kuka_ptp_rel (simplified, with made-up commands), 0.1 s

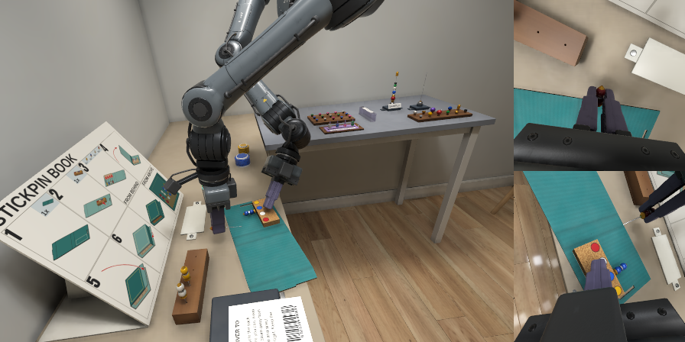R joints 43 -9 -112 64 3 -62 53, 414 192 36, 68 19 -70, 67 -54 50, 0. L joints 72 20 -113 58 -52 -2 -67, 566 193 52, 8 -3 -100, -33 -94 0, 12. Torso joints 726. Base. Camera 748 651 453, -49 -73 -48, -80 59 -8

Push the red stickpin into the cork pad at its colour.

L: PTP_REL {A1 -0.84, A2 -4.19, A3 -1.39, A4 -6.93, A5 -3.23, A6 4.47, A7 -1.72}
L: GRIP(0.4)
